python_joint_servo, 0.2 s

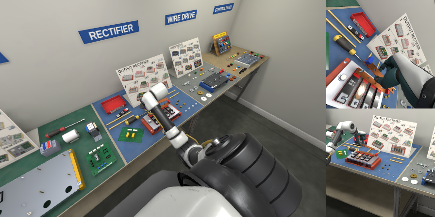R joints 16 14 105 3 -82 -5, 511 -343 141, 3 -24 -97, 100 4 2, 7, tips 18 32 124, 16 62 126, 7 45 63, -10 43 56, -22 42 51. Torso joints 447. Base. Head -39 48. Camera 53 -54 698, 52 -42 -75, -63 -77 0
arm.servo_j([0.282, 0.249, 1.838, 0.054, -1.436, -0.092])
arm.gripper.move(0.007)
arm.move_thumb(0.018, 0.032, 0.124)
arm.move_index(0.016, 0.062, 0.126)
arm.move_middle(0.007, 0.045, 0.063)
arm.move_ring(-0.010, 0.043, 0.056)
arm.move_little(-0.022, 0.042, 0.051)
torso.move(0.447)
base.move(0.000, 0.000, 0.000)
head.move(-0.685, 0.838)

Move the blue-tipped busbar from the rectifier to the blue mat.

arm.servo_j([0.440, 0.200, 1.560, 0.007, -1.301, -0.179])
arm.gripper.move(0.000)
arm.move_thumb(0.020, 0.062, 0.110)
arm.move_index(0.021, 0.031, 0.111)
arm.move_little(-0.022, 0.042, 0.050)
